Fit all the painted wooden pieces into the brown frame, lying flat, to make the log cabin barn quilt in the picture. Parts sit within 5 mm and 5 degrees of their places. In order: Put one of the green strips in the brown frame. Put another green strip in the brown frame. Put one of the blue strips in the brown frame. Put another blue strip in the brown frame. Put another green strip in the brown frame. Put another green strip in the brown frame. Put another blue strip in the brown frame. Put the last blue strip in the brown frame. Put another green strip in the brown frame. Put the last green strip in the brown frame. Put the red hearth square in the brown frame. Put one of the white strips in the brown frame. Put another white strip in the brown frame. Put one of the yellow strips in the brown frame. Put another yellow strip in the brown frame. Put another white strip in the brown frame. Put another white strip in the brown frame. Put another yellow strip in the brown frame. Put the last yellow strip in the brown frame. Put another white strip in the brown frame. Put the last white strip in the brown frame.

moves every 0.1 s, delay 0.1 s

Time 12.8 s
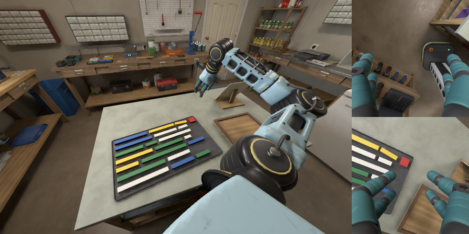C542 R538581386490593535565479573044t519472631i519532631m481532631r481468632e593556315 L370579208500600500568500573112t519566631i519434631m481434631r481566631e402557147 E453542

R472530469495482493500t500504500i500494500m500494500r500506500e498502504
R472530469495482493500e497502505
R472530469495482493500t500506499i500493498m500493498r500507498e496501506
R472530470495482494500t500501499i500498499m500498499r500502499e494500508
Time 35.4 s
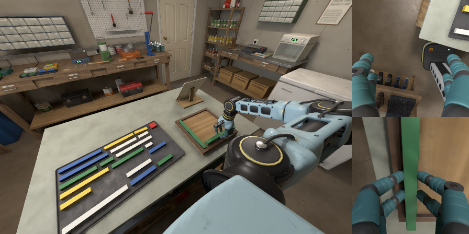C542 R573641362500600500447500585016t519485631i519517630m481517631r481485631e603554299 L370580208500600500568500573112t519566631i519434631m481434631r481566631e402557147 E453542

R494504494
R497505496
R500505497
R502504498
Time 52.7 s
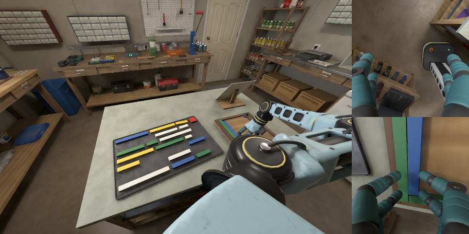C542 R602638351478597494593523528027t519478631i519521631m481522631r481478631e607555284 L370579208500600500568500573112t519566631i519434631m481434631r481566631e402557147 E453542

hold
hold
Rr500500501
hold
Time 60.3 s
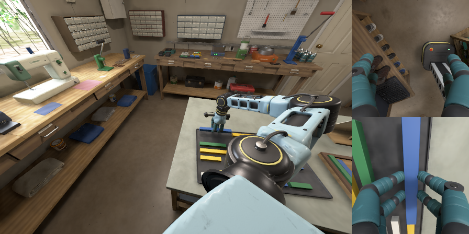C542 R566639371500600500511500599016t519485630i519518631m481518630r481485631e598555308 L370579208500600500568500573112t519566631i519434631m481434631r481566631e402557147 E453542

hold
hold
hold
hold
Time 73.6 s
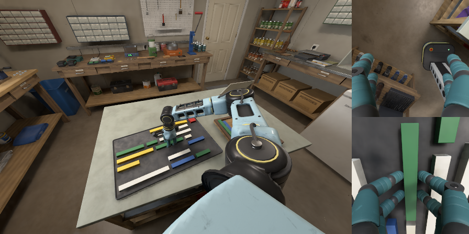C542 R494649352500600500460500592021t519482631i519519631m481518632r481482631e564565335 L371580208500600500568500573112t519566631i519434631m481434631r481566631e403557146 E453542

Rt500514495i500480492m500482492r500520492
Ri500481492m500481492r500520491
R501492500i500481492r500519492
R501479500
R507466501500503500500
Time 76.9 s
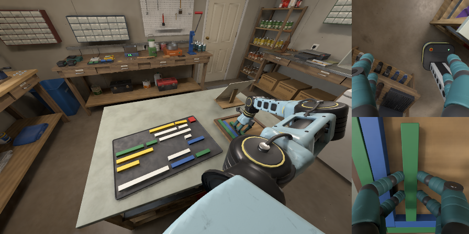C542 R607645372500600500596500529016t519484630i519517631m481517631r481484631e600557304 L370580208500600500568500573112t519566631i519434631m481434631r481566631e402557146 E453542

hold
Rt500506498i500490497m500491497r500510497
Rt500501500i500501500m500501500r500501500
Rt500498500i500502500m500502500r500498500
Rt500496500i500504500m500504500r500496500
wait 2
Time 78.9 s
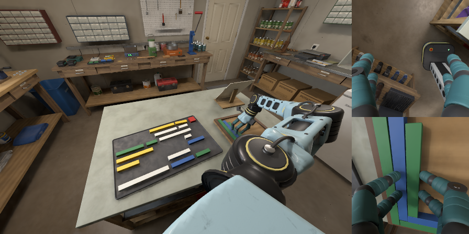C542 R601642370479597494593522528028t519478631i519522631m481522631r481478631e600560304 L370579208500600500568500573112t519566631i519434631m481434631r481566631e402557147 E453542

hold
hold
R501492499
R503485500
R503479500
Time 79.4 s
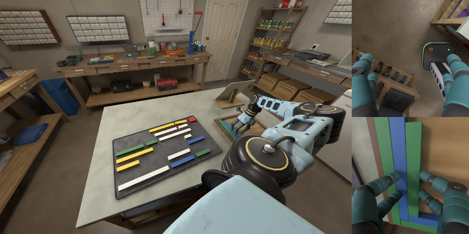C542 R601642370478597493593523528028t519478631i519522631m481522631r481478631e600560303 L370579208500600500568500573112t519566631i519434631m481434631r481566631e402557147 E453542

R502478499
R501483499
hold
hold
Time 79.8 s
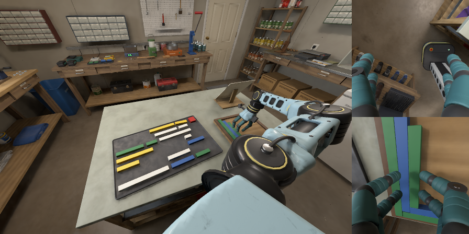C542 R601636370478597494593522528028t519478631i519522631m481522631r481478631e601558302 L370579208500600500568500573112t519566631i519434631m481434631r481566631e402557147 E453542

hold
hold
B500500501
B503503508
B508508522
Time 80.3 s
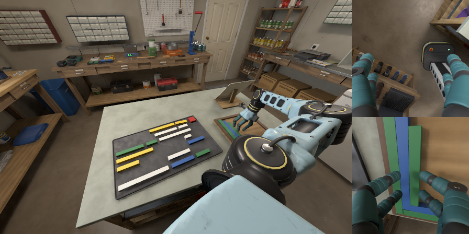C542 R601635370478597493593523528028t519478631i519522631m481522631r481478631e601558302 L370579208500600500568500573112t519566631i519434631m481434631r481566631e402557147 E453542

B513515538
B517520553
B521525564
B523527571
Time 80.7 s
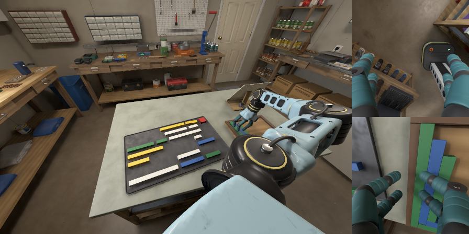C542 R601635370478597493593523528028t519478631i519522631m481522631r481478631e600558301 L370579208500600500568500573112t519566631i519434631m481434631r481566631e401556146 E453542

B524529574
B524529574
B523527570
B520523562
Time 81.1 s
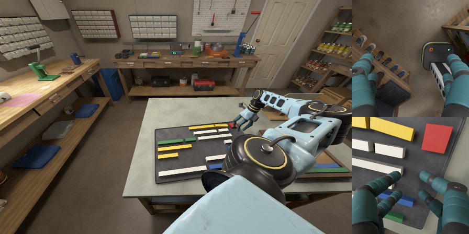C542 R601635370478597493593523528028t519478631i519522631m481522631r481478631e601558301 L370579208500600500568500573112t519566631i519434631m481434631r481566631e402556146 E453542

B516519550
B512514535
B507507519
B504503511
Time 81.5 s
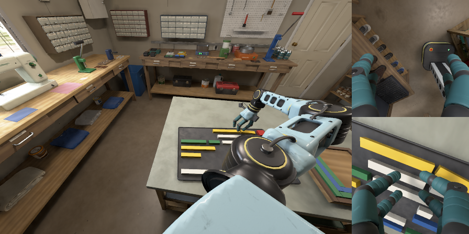C542 R602635370479597493593522528028t519478631i519522631m481522631r481478631e602558302 L371580208500600500568500573112t519566631i519434631m481434631r481566631e403556146 E453542

B506504516
B510506525
B510506524
hold
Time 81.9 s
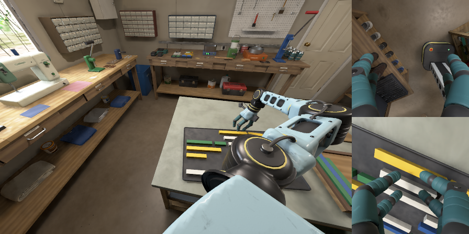C542 R601636370478597493593523528028t519478631i519522631m481522631r481478631e599558302 L370579208500600500568500573112t519566631i519434631m481434631r481566631e400557147 E453542

hold
R504500498
hold
hold
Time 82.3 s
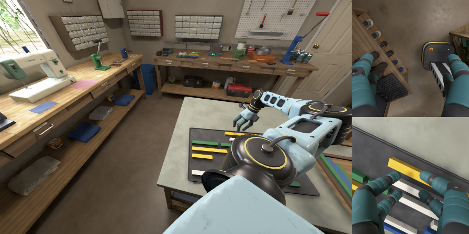C542 R602635370479597494593522528028t519478631i519522631m481522631r481478631e602558302 L371579208500600500568500573112t519566631i519434631m481434631r481566631e403556146 E453542

hold
hold
hold
hold
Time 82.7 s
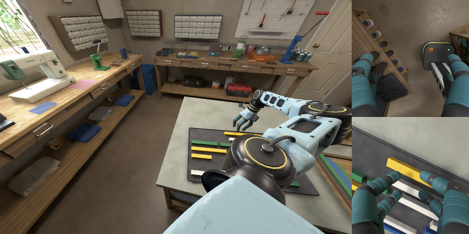C542 R602635370478597493593523528028t519478631i519522631m481522631r481478631e601558302 L370580208500600500568500573112t519566631i519434631m481434631r481566631e402557146 E453542

hold
hold
hold
R488499495502493499500
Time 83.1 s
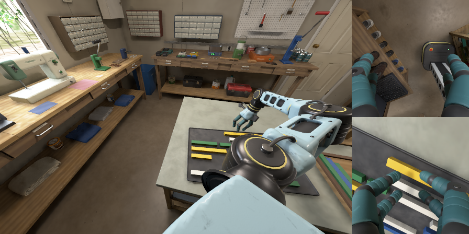C542 R601635370478597493593523528028t519478631i519522631m481522631r481478631e601558302 L370579208500600500568500573112t519566631i519434631m481434631r481566631e402557147 E453542

R475499491504485498500
R459499485506476497500
R447499481507469496500
R440499478508464496500
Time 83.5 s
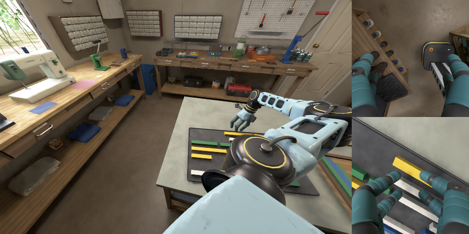C542 R596635368481598494590520540028t519478631i519522631m481522631r481478631e602557299 L370579208500600500568500573112t519566631i519434631m481434631r481566631e402557146 E453542

R436499477508462495500
R435499477507461495500e501495497
R435499477506461495500e499496502
R435499477505461495500e496499510
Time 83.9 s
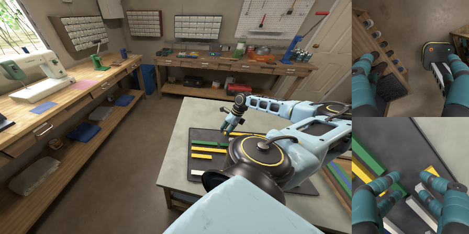C542 R577635362489599497568510572028t519478631i519522631m481522631r481478631e604554295 L370579208500600500568500573112t519566631i519434631m481434631r481566631e402557147 E453542

R435500477504461495500e494499515
R438503479504462495500
R444509480503466495500
R460517485502476496500
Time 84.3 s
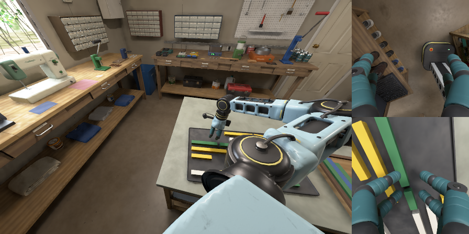C542 R557635355497600499533502594028t519478631i519522631m481522631r481478631e602553299 L370579208500600500568500573112t519566631i519434631m481434631r481566631e402557147 E453542

R477523491501486498500
R491519496
R498512498
hold
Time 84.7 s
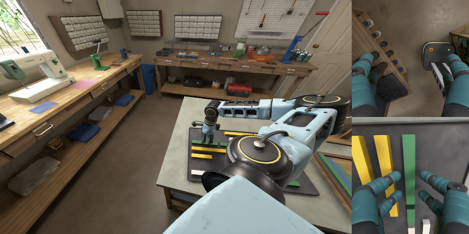C542 R547641352501600500512500599028t519478631i519522631m481522631r481478631e599553306 L370579208500600500568500573112t519566631i519434631m481434631r481566631e402556147 E453542

hold
hold
hold
R501506499
R501512499
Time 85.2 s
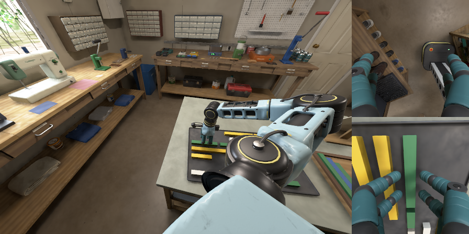C542 R546642352500600500512500599028t519478631i519522631m481522631r481478631e599554307 L370579208500600500568500573112t519566631i519434631m481434631r481566631e402556147 E453542

R501517499499499500500
R501517499
R501513499
hold
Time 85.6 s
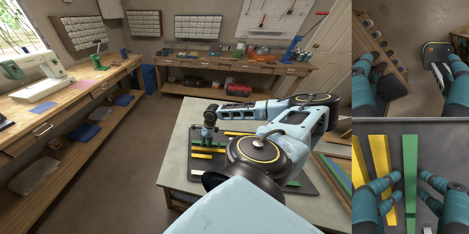C542 R547646352500600499511500599028t519478631i519522631m481522631r481478631e597554309 L370579208500600500568500573112t519566631i519434631m481434631r481566631e402556147 E453542

hold
hold
hold
Rt500504500i500495500m500496500r500505500
hold
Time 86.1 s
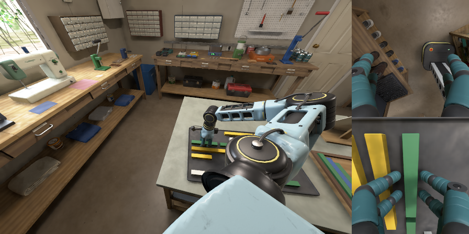C542 R547648352500600499511501599028t519478631i519522631m481522631r481478631e597554309 L370579208500600500568500573112t519566631i519434631m481434631r481566631e402556147 E453542

Rm500496500r500505500
Rt500504500i500495500m500496500r500505500
Rm500496500r500501500
Rt500499500i500499499m500499499r500502499
Rt500504499i500491497m500492497r500509497
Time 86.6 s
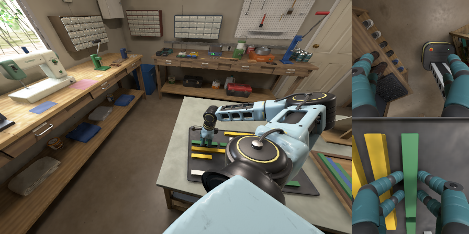C542 R547648352500600499511501599019t519482631i519518631m481518631r481482631e597554309 L370579208500600500568500573112t519566631i519434631m481434631r481566631e402556147 E453542

Rt500509497i500484494m500485494r500517494
Rt500512495i500481492m500481492r500520491
hold
R500492500r500519492
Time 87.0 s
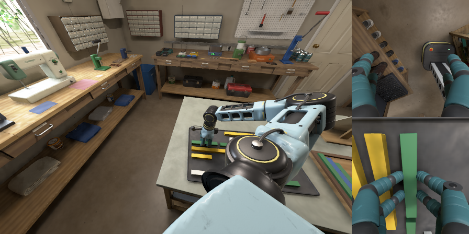C542 R547648352500600499511501599016t519483630i519516631m481517630r481484631e597554309 L370579208500600500568500573112t519566631i519434631m481434631r481566631e402556147 E453542

R500478500r500518492
R501466500e509498486
R500460499e510499484
R501465499
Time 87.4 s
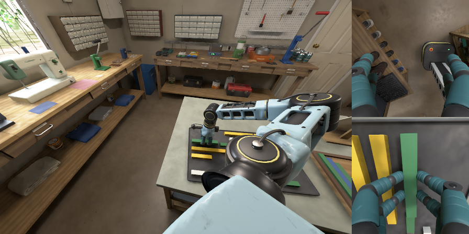C542 R547643352500600499511501599016t519484630i519516631m481517630r481484631e598554307 L370579208500600500568500573112t519566631i519434631m481434631r481566631e402556146 E453542

R501477499
hold
hold
hold
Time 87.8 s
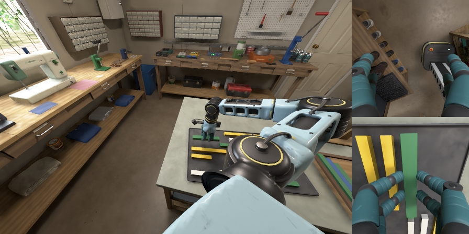C542 R547636352500600500511500599016t519484630i519516631m481517630r481484631e600554304 L370580208500600500568500573112t519566631i519434631m481434631r481566631e402557147 E453542

hold
hold
B498498496
B492493485
B484486468
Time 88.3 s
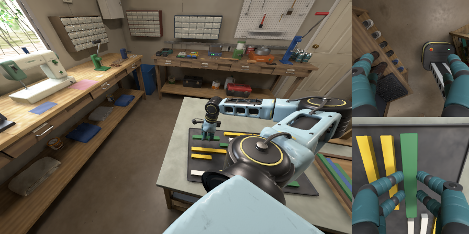C542 R547635352500600499511501599016t519484630i519516631m481517630r481484631e601554304 L370580208500600500568500573112t519566631i519434631m481434631r481566631e403556146 E453542

B475479452
B468474440
B463471432
B461470428
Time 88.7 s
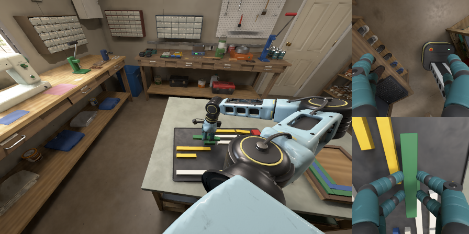C542 R548635351500600499511501599016t519484630i519516631m481517630r481484631e602554303 L371580208500600500568500573112t519566631i519434631m481434631r481566631e404556146 E453542

B462470429
B466473435
B472477445
B479483460
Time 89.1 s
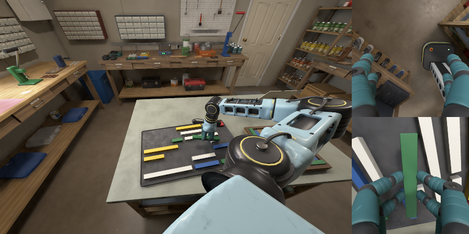C542 R546636352500600499511501599016t519484630i519516631m481517630r481484631e599554304 L370580208500600500568500573112t519566631i519434631m481434631r481566631e402557146 E453542

B488490477
B495494488
B496491485
B491482470
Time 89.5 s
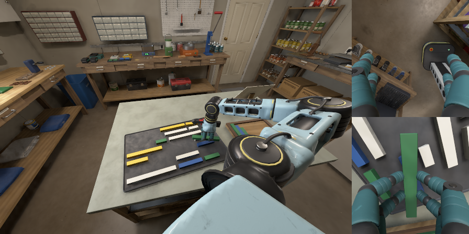C542 R546635352500600500511500599016t519484630i519516631m481517630r481484631e599554304 L370580208500600500568500573112t519566631i519434631m481434631r481566631e401557146 E453542

B485472453
B480464439
B477459431
B476457429
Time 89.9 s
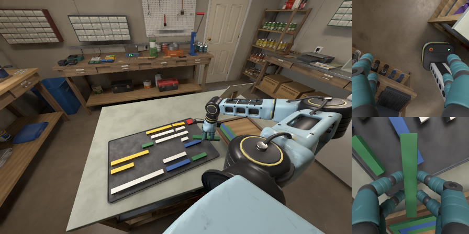C542 R548635352501600499511500599016t519484630i519516631m481517630r481484631e602554304 L371580208501600500568500573112t519566631i519434631m481434631r481566631e404556146 E453542

B477459432
B480464439
B484471450
B490480466
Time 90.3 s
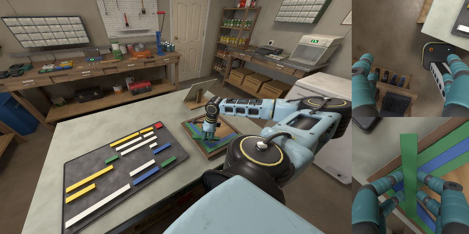C542 R546636351500600499511501599016t519484630i519516631m481517630r481484631e599554303 L370580208500600500568500573112t519566631i519434631m481434631r481566631e402556146 E453542

B495491484
hold
hold
hold
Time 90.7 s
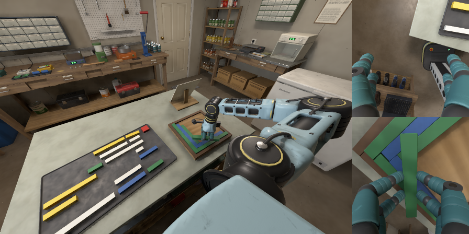C542 R546636351500600499511501599016t519484630i519516631m481517630r481484631e599554303 L370580208500600500568500573112t519566631i519434631m481434631r481566631e401556145 E453542

hold
hold
hold
hold
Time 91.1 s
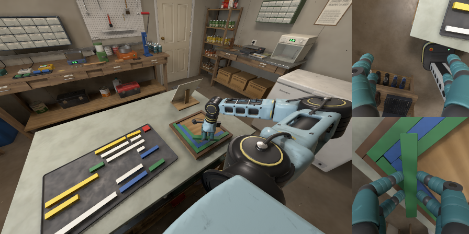C542 R547635352500600499511501599016t519484630i519516631m481517630r481484631e600554304 L370580208500600500568500573112t519566631i519434631m481434631r481566631e402557146 E453542

hold
hold
hold
hold
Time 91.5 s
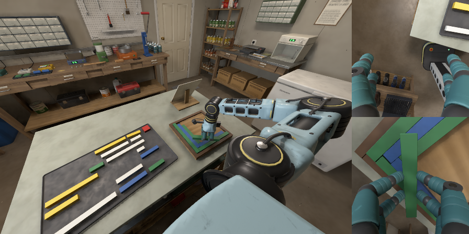C542 R547635352500600499511501599016t519484630i519516631m481517630r481484631e600554304 L370580208500600500568500573112t519566631i519434631m481434631r481566631e403557146 E453542

R505500508500490500500
R508500518500479500500
R511500527500470500500
R513500532501465500500
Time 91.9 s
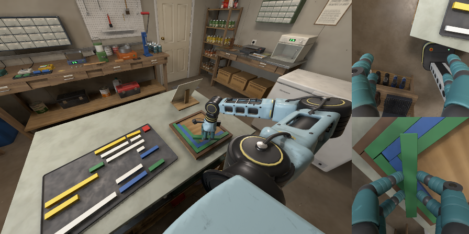C542 R547636354500600499503501600016t519484630i519516631m481517630r481484631e600554305 L370580208500600500568500573112t519566631i519434631m481434631r481566631e402557146 E453542

R514501533501462501500
R515505533501463501500
R511515525501470500500
R508525517501480500500
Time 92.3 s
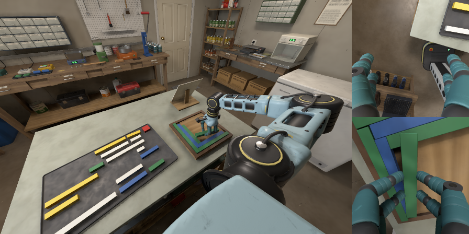C542 R551636364500600499465500594016t519484630i519516631m481517630r481484631e597555309 L370580208500600500568500573112t519566631i519434631m481434631r481566631e402556146 E453542

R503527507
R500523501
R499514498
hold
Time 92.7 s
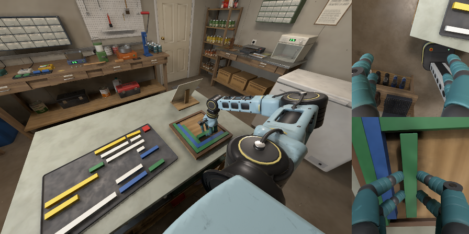C542 R553644368500600500449500586016t519484630i519516631m481517630r481484631e595556313 L370580208500600500568500573112t519566631i519434631m481434631r481566631e403556146 E453542

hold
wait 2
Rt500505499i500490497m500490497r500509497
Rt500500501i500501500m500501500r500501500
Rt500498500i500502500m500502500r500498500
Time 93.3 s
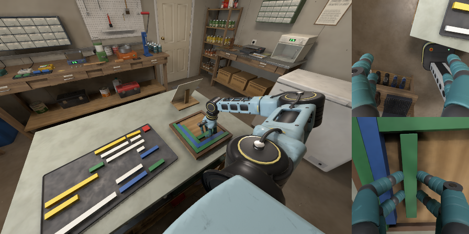C542 R553645368500600500449500586017t519483630i519517631m481517631r481484631e594556313 L370580208500600500568500573112t519566631i519434631m481434631r481566631e402556146 E453542

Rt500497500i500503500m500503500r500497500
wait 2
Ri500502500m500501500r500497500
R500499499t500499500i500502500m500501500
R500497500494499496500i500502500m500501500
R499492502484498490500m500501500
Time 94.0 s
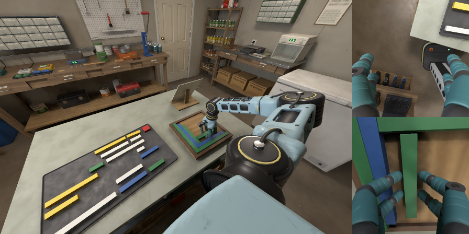C542 R553646368500600500449500586024t519480630i519520631m481521631r481479631e594556313 L370580208500600500568500573112t519566631i519434631m481434631r481566631e402556146 E453542

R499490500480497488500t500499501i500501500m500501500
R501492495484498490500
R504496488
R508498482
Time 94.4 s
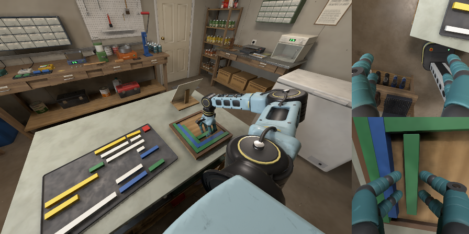C542 R553643367509598484448519583027t519478631i519522631m481522631r481478631e588557320 L370580208500600500568500573112t519566631i519434631m481434631r481566631e403556146 E453542

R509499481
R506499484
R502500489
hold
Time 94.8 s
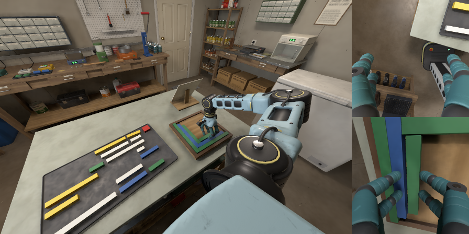C542 R555643363512598482448522583027t519478631i519522631m481522631r481478631e590557318 L370580208500600500568500573112t519566631i519434631m481434631r481566631e402556146 E453542

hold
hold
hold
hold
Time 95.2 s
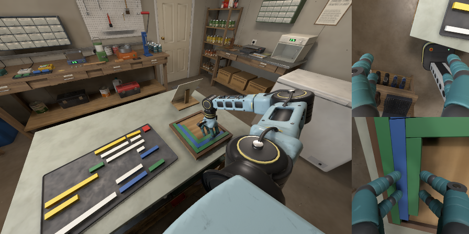C542 R555643361512598481449522583027t519478631i519522631m481522631r481478631e591556317 L370580208500600500568500573112t519566631i519434631m481434631r481566631e403556146 E453542

hold
R501499499
hold
R502499498
hold
Ri500499500
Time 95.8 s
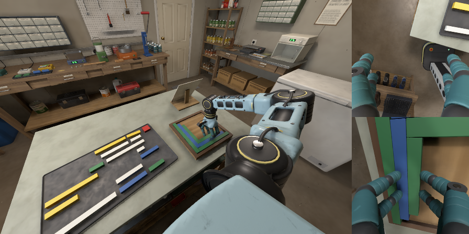C542 R555643361512597481448522583028t519478631i519523631m481523631r481478631e591556317 L370580208500600500568500573112t519566631i519434631m481434631r481566631e403556146 E453542

R501500499m500499500
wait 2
R497488499i500498499m500498500e502502498
R491477496e504501496
R476475487501499501500e504501497
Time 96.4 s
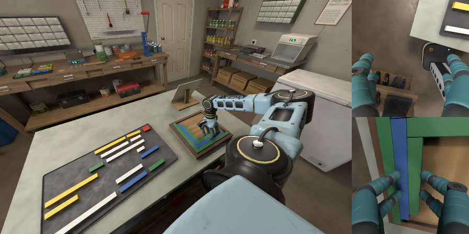C542 R555643361512597481449522583028t519478631i519523631m481523631r481478631e591556317 L370580208500600500568500573112t519566631i519434631m481434631r481566631e403556146 E453542

R459480475502499502500e501500500
R446489466503498502500i500500501m500501500e495501505
R440494461503498503500m500501500e491502510
R437497459503498503500e486504515
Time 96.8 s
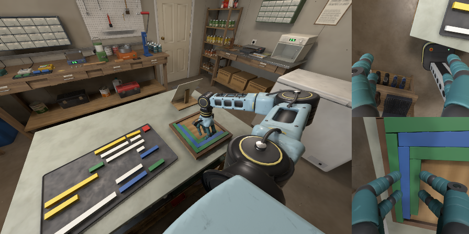C542 R545636356511598483447520583027t519478631i519521631m481521631r481478631e592556316 L370580208500600500568500573112t519566631i519434631m481434631r481566631e402556146 E453542

R437499458503498503500
R437499457503498503500
R437499457502498503500
R437499457502498504500
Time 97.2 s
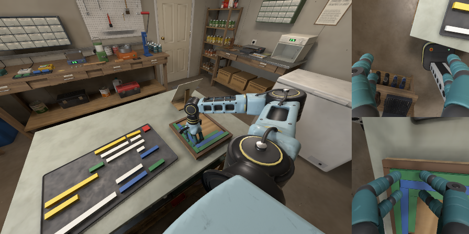C542 R525635343509599487445516582027t519478631i519522631m481522631r481478631e587558321 L370580208500600500568500573112t519566631i519434631m481434631r481566631e403556146 E453542

R436500458503498504500
R436500458503498504500e452507530
R436500458503498503500
R437499458503498503500
